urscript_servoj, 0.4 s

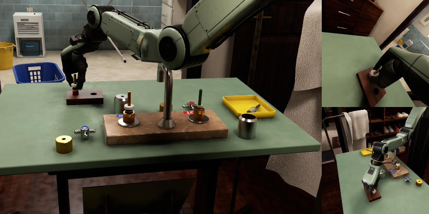R joints -7 40 59 5 -63 -8, 818 130 864, -1 -1 -100, 97 25 -1, 10, tips 20 36 148, 21 76 150, 8 54 76, -13 52 67. Torso joints 645. Base. Camera -302 558 1278, 76 -53 -39, -56 -83 4
servoj([-0.1301, 0.6919, 1.0357, 0.0794, -1.0952, -0.1414])
rq_move(233)
set_thumb([0.020, 0.036, 0.148])
set_index([0.021, 0.076, 0.150])
set_middle([0.008, 0.054, 0.076])
set_ring([-0.013, 0.052, 0.067])
set_torso([0.645])
set_base([0.000, 0.000, 0.0000])

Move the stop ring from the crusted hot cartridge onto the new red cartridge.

servoj([-0.1308, 0.6887, 1.0186, 0.0800, -1.0718, -0.1433])
rq_move(230)
set_thumb([0.020, 0.035, 0.149])
set_index([0.021, 0.077, 0.150])
set_middle([0.008, 0.053, 0.076])
set_base([0.000, 0.000, -0.0001])
